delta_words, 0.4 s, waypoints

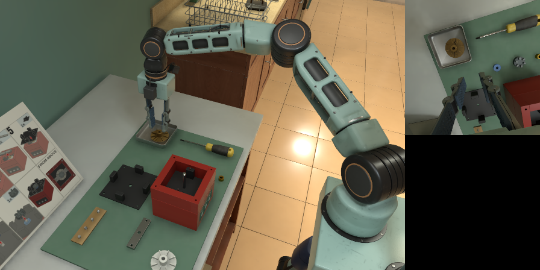R -110 702 831, -1 100 1, 93 1 -37, 34. Base. Camera 855, 3 67 74, 100 -5 0

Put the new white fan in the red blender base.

R right 20 up 33 near 157 tipnear 1 open 1
